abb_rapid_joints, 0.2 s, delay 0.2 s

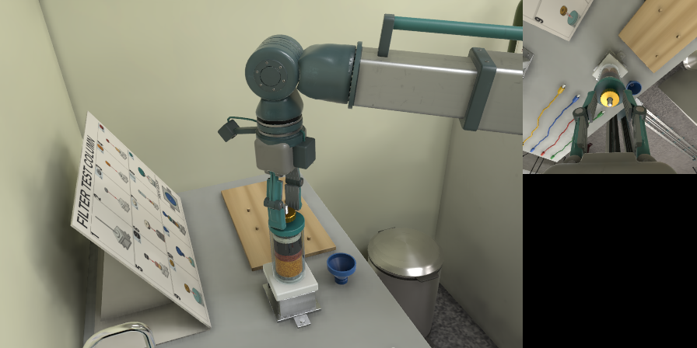R joints -61 96 114 114 0 -97 -163, 385 596 194, 0 0 -100, 69 -72 0, 43. Torso joints 654. Camera -158 760 600, 84 -20 -51, -28 -96 -8
MoveAbsJ [-60.6,96.5,114.3,114.3,0.0,-96.6,-163.1], vmax, fine, tool0;
g_MoveTo 42.9;
Set_torso [654.3];

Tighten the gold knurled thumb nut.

MoveAbsJ [-60.6,96.5,114.3,114.3,0.0,-96.6,-166.3], vmax, fine, tool0;
g_MoveTo 2.9;
